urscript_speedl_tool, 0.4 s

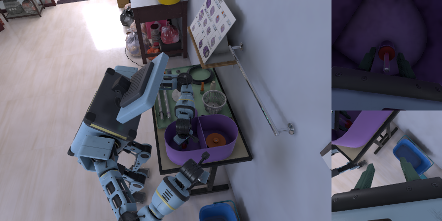R 74 992 420, 17 93 33, 89 0 -45, 60. L 22 1187 689, 1 100 0, -76 1 -65, 50. Base. Camera 1959, -6 77 63, 100 7 0

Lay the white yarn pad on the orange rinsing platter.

speedl(in_tool([0.000, 0.000, 0.000, 0.00, 0.00, 0.00]), a=5) # right
rq_move(116) # right
speedl(in_tool([-0.007, -0.010, -0.183, 0.00, 0.00, 0.00]), a=5) # left
rq_move(139) # left
set_base([0.000, 0.000, 0.000])
